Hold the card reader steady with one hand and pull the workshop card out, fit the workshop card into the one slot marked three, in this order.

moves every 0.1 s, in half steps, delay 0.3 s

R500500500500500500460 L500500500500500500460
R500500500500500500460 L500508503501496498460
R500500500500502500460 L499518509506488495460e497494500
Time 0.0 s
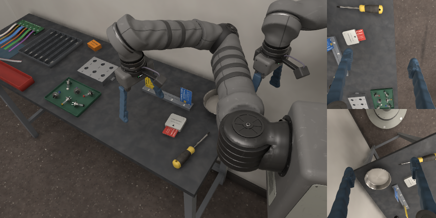C549 R564659388500600500423500436124e646582384 L472658383500600500424500435124e537628422

R500500500500504500500 L498538516513476489500e490488500
R500502500500504500500 L497558525519462484500e483488500
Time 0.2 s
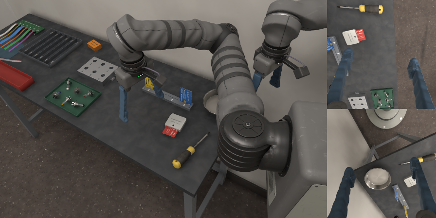C549 R564659388500600500423500436124e646582384 L472658383500600500424500435124e537628422

R500502500500506500460 L499576529525448479469e474492501
R500502500500508500460 L502588531527436473500e466494500
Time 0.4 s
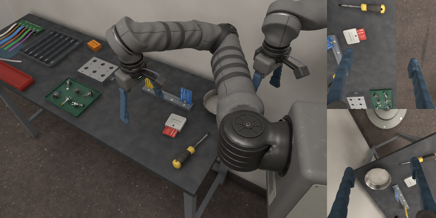C549 R564659388500600500423500436120e646582384 L472660384502600502427503432117e537629422

R500502500500510500460 L506588526526428467500e461492499
R500502500500508500470 L511584523521424464500e458492497
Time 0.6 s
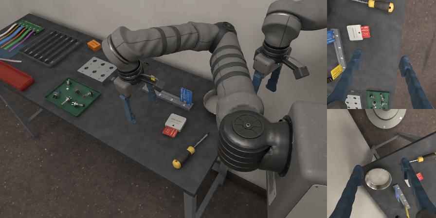C549 R564659388500600500422500437076e646582384 L472666386507599509436511424078e535627422

R500506500500512500500 L515578516515422462500e456490495
R499510502501516498500 L517572510511424458500e455488494
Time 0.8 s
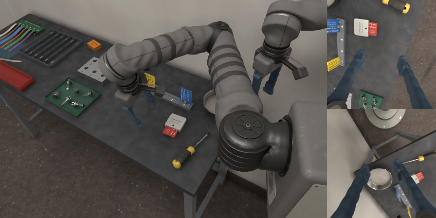C549 R564659388500600500420500440041e646582384 L472674389513597520455524414075e532627422

R496524505500526497500 L521566505507424456500e450484494
R494540508501540496500 L522562501504426454500e444482492
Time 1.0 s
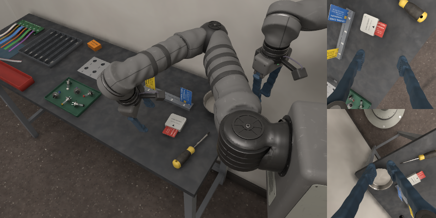C549 R564659388500600500419500442024e647582384 L473682391518594530480533408075e528626422

R492560514500556493500 L526560499501428451500e441486489
R490578517501570491500 L526556494498430449500e438492487
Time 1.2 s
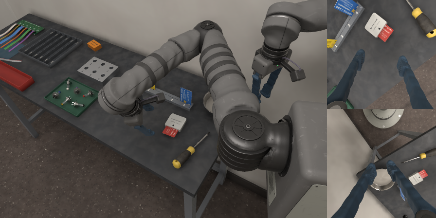C549 R564660389500600500415500447024e646583384 L475688392522590538507537408075e524625422

R483588520501580491500 L526554494496432448500e439504485
R475592521501584496500 L527550493494436446500e437508484
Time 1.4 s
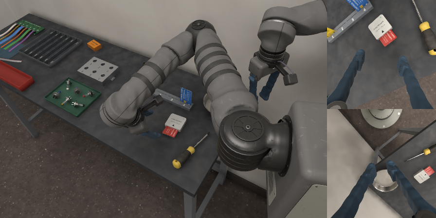C549 R563664389502600500409502459024e645584385 L477694392526585545534536413075e519623421

R456590523502582504500 L525544493495444452500e443510483
R438586524502580514500 L520536492495454459500e453516486
